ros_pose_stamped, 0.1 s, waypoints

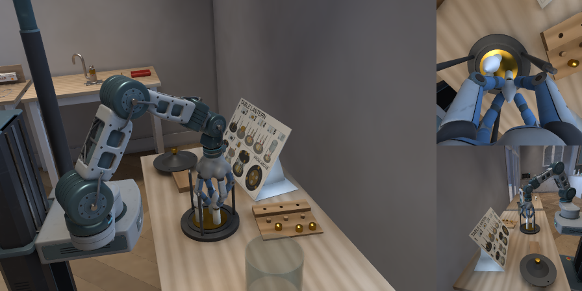R 420 29 119, 0 0 -100, 30 -95 0, 33, tips 0 -26 157, 26 0 158, 0 26 158, -26 0 158. Base. Camera 307 -974 785, 12 90 -43, 99 -15 -5
pose: {position: {x: 0.4199, y: 0.0286, z: 0.1193}, orientation: {x: 0.988, y: 0.152, z: 0.001, w: 0.001}}
gripper: {position: 0.0329}
thumb: {thumb_x: 0.0000, thumb_y: -0.0259, thumb_z: 0.1571}
index: {index_x: 0.0262, index_y: 0.0000, index_z: 0.1575}
middle: {middle_x: 0.0000, middle_y: 0.0261, middle_z: 0.1577}
ring: {ring_x: -0.0264, ring_y: 0.0000, ring_z: 0.1577}
base: {forward: 0.0000, left: 0.0000, turn_left: 0.000}

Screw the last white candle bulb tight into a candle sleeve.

pose: {position: {x: 0.4196, y: 0.0290, z: 0.1194}, orientation: {x: 0.874, y: 0.486, z: 0.001, w: 0.001}}
gripper: {position: 0.0319}
index: {index_x: 0.0263, index_y: 0.0000, index_z: 0.1577}
middle: {middle_x: 0.0000, middle_y: 0.0259, middle_z: 0.1578}
ring: {ring_x: -0.0266, ring_y: 0.0000, ring_z: 0.1576}
base: {forward: -0.0001, left: 0.0000, turn_left: 0.001}
